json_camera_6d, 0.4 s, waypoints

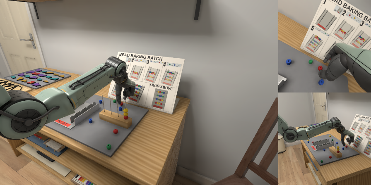R -93 37 806, -16 85 51, 46 -39 80, 20, tips 19 29 149, 20 84 150, 8 52 89, -13 48 79. Base. Camera 1208, 1 -89 -45
{"arm": {"position": [-0.093, 0.037, 0.806], "rotation": [-0.874, -0.362, 0.324, 0.457, -0.390, 0.799], "gripper": 0.020, "thumb": [0.019, 0.029, 0.149], "index": [0.020, 0.084, 0.150], "middle": [0.008, 0.052, 0.089], "ring": [-0.013, 0.048, 0.079]}, "base": [0.000, 0.000, 0.000]}

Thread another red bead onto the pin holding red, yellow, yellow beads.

{"arm": {"position": [-0.095, 0.041, 0.809], "rotation": [-0.874, -0.364, 0.323, 0.459, -0.396, 0.796], "gripper": 0.019, "thumb": [0.019, 0.031, 0.149], "index": [0.020, 0.083, 0.150], "middle": [0.008, 0.052, 0.089], "ring": [-0.013, 0.048, 0.079]}, "base": [0.000, 0.000, 0.000]}
